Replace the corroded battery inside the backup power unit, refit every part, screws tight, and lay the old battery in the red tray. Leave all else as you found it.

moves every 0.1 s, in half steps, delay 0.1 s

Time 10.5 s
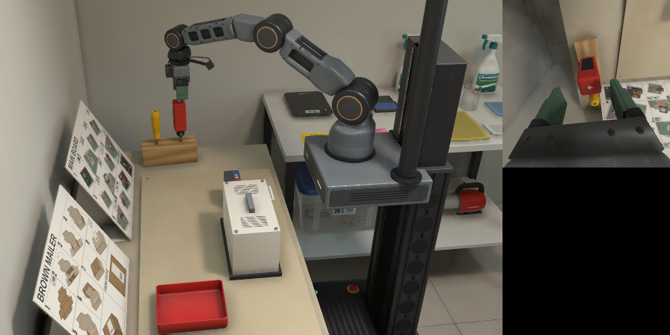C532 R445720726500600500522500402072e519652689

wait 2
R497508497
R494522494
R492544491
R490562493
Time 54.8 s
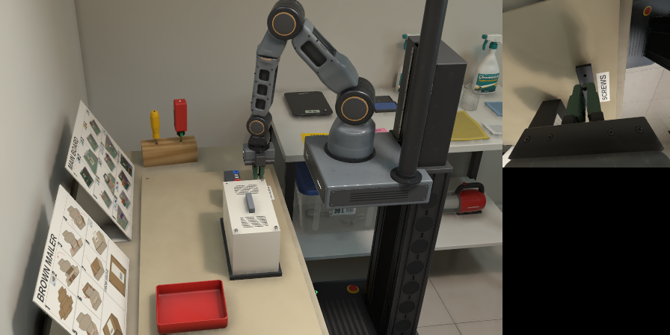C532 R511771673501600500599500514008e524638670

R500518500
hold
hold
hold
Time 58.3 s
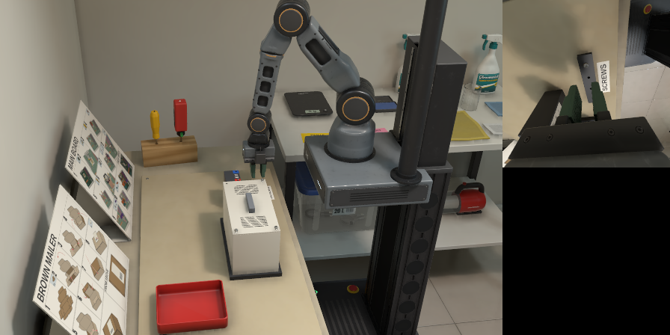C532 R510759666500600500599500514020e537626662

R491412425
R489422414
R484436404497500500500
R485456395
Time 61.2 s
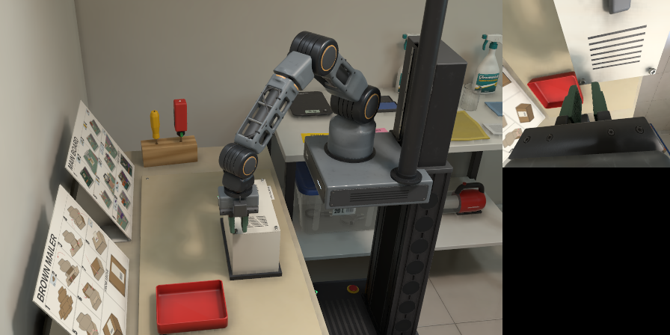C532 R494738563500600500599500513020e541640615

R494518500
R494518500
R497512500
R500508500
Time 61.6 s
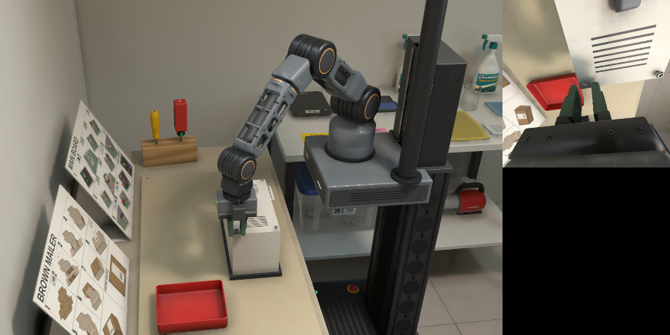C532 R493741563500600500599500513020e540642614

R500506500
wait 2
R501500501500500500480
hold
R500500500
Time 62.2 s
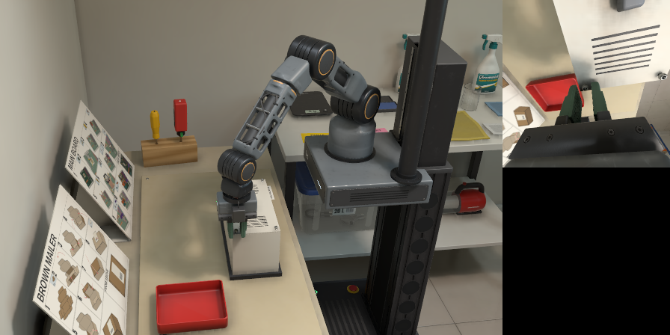C532 R494742563500600500599500513020e540642614

hold
hold
hold
hold
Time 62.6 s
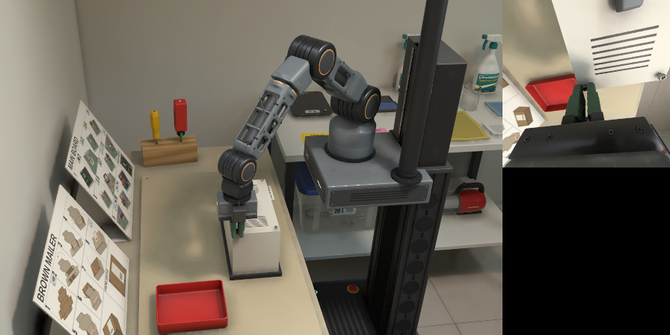C532 R494742563500600500599500513008e540642614

R500498500
R500494500
R500490500
R500488500
R500486500
hold
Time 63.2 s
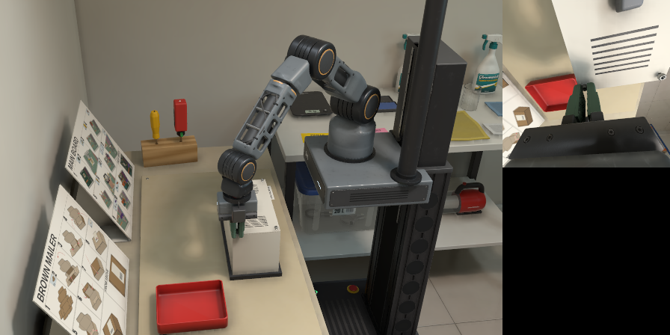C532 R494741563500600500599500513008e540642614

hold
hold
hold
R499488501
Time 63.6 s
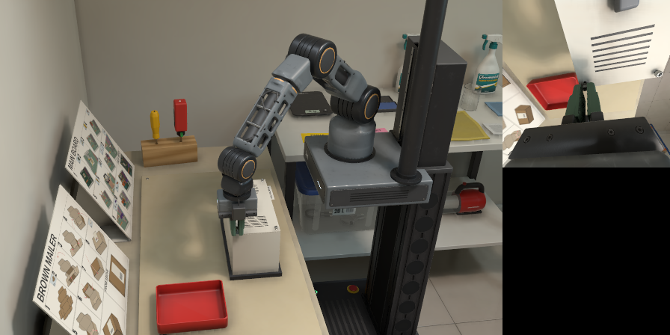C532 R494740563500600500599500513008e540641614

R500476503
R503464517
R507464535
R510476565
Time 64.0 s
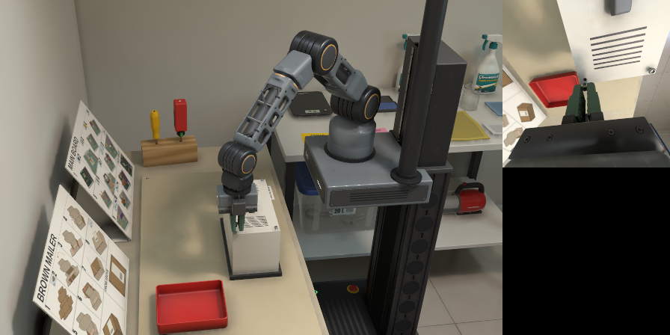C532 R494735565500600500599500513008e542637618

R514492589
R518500608
R520500612
R519500615
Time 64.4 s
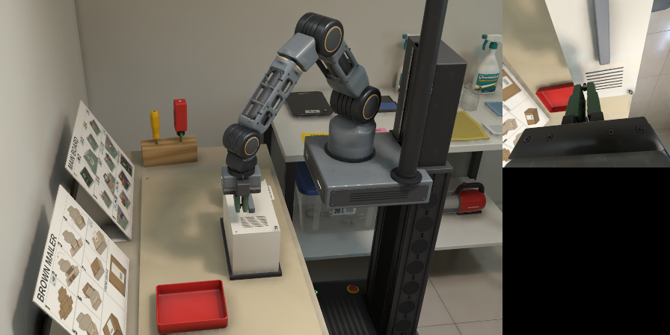C532 R497733581500600500599500513008e545630626

R518500613
R518502613
R521504613
R520510612
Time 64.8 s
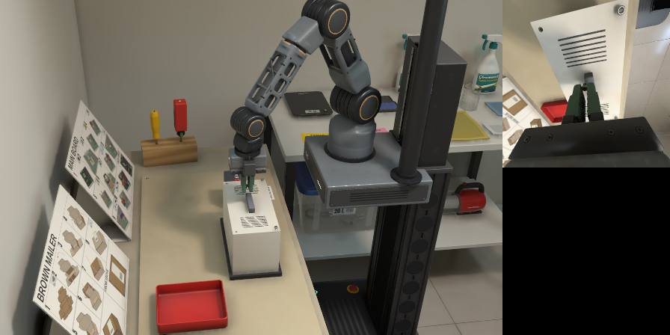C532 R501733608500600499599500513008e551621641

R518520611
R518534611
R517544606501500501500
R517556601
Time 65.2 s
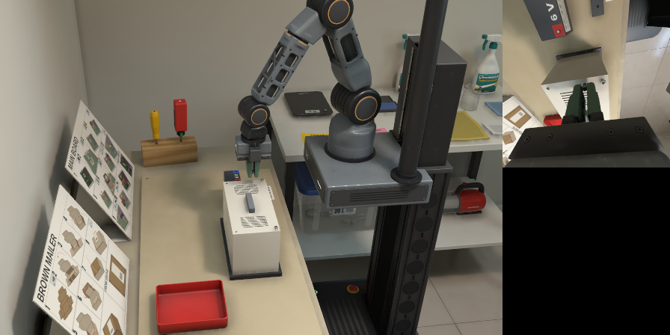C532 R505737628500600499599500513008e553620648

R516564596
R514572592
R513576588
R511576584
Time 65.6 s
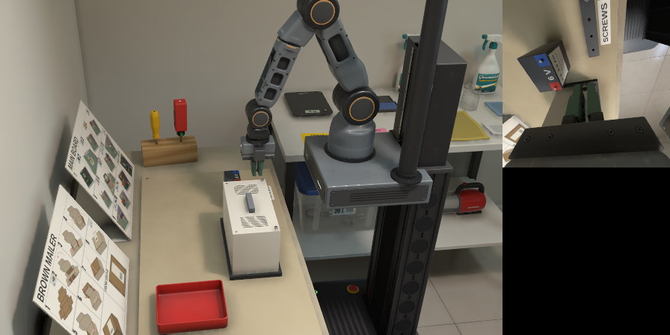C532 R509750648500600499599500514008e544623653

R512574578503500500500
R509572558
R505568537
R501552516
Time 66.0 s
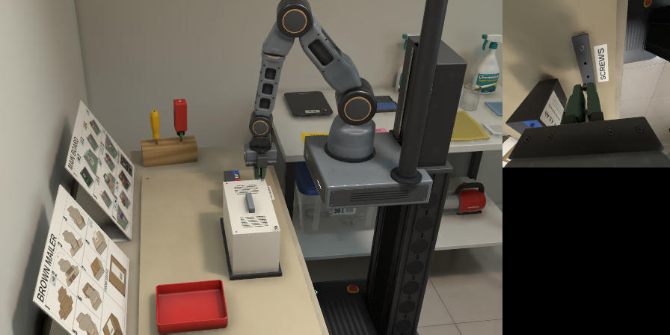C532 R512767664500600500599500513008e526635663

R500534506
R500516500
hold
hold
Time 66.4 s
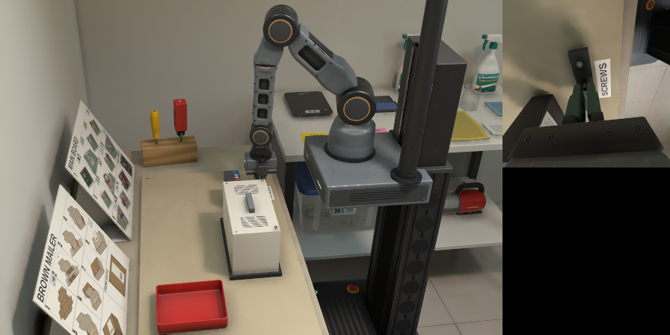C532 R512773665500600500599500514008e522639664

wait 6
R499504501
R499506504
R500508503
R499508501
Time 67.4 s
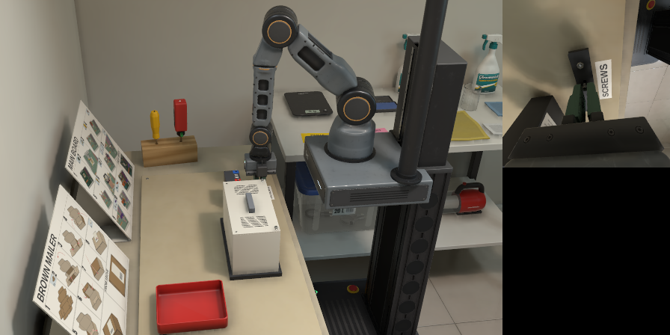C532 R512774665500600500599500514008e522640664

R499510499
R500510500
hold
R500502500
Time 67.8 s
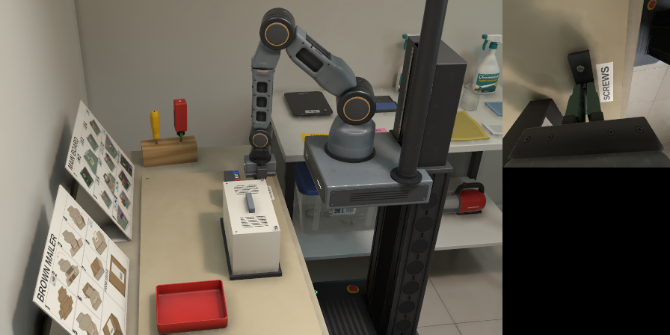C532 R511775665500600500599500514008e520641664

hold
hold
R500502500
R500504500500500500512
R500504500
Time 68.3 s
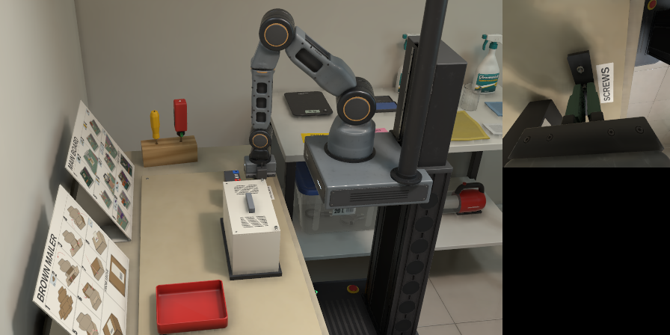C532 R511776665500600500599500514008e520641664

hold
hold
hold
hold
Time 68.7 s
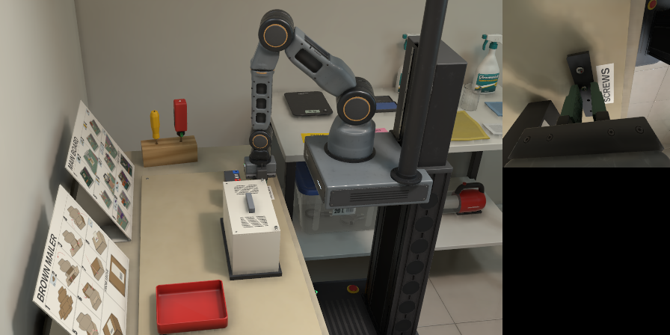C532 R511776665500600500599500514020e520642664

R500498500
R500488500
R501472499
R503448489
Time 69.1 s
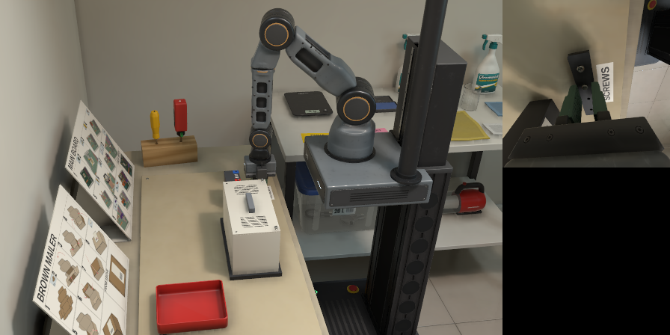C532 R511775665500600500599500513020e520641664

R502426476
R502412459
R504406443
R507406432
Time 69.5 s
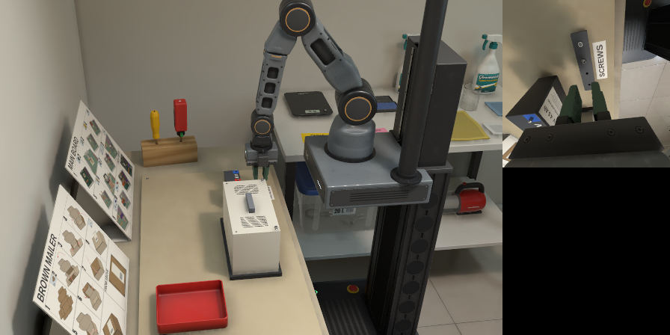C532 R512756658500600500599500513020e538626658

R508412425
R507426415
R507440404
R507460393
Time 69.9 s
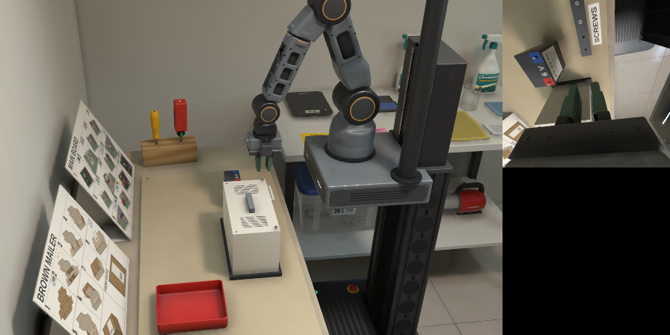C532 R514740641500600501599500513020e556618652

R509476386497500500500
R509490383
R510498381
R510502381
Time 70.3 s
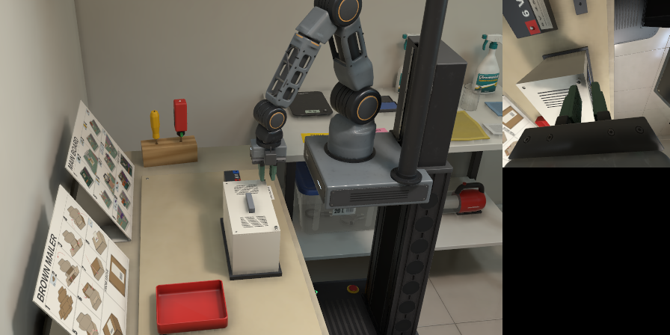C532 R515737620499600501599501513020e558618647

R510502381499500499500
R509502383
R509502380
R509500383
